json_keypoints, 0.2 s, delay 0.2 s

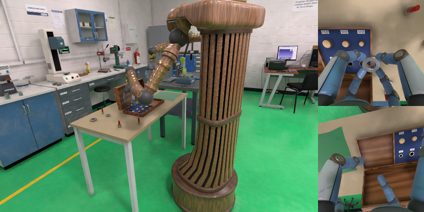R 615 73 254, 0 0 -100, 54 84 0, 59, tips 0 -40 179, 146 0 157, 0 39 179, -146 0 158. L 495 400 120, 0 1 -100, -93 37 0, 44, tips 0 32 178, 32 0 178, 0 -32 178, -32 0 178. Base. Camera -815 1125 641, 74 -57 -35, -62 -78 -4
{"right": {"points": [614.4, 73.2, 374.3, 593.3, 39.7, 254.3, 635.8, 106.7, 254.4], "thumb": [0.0, -39.6, 178.9], "index": [146.2, 0.0, 157.2], "middle": [0.5, 39.3, 178.6], "ring": [-145.8, 0.0, 157.8]}, "left": {"points": [495.2, 398.9, 240.4, 465.6, 411.9, 120.5, 525.2, 387.8, 120.4], "thumb": [0.0, 32.2, 178.4], "index": [31.7, 0.1, 178.2], "middle": [0.2, -31.6, 178.1], "ring": [-32.1, 0.0, 178.1]}, "base": [0.0, 0.0, 0.000]}

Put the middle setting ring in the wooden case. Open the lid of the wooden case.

{"right": {"points": [625.4, -22.1, 357.5, 599.9, -53.4, 237.6, 650.8, 8.4, 237.3], "thumb": [0.0, -39.9, 178.9], "index": [146.7, 0.0, 157.1], "middle": [0.5, 39.8, 178.6], "ring": [-144.9, 0.0, 158.5]}, "left": {"points": [499.9, 313.6, 233.2, 477.0, 322.4, 113.2, 522.7, 303.8, 113.2], "thumb": [0.0, 22.0, 173.4], "index": [15.8, -0.1, 171.1], "middle": [0.9, -15.8, 171.2], "ring": [-17.3, -0.1, 171.2]}, "base": [0.0, 0.1, 0.000]}
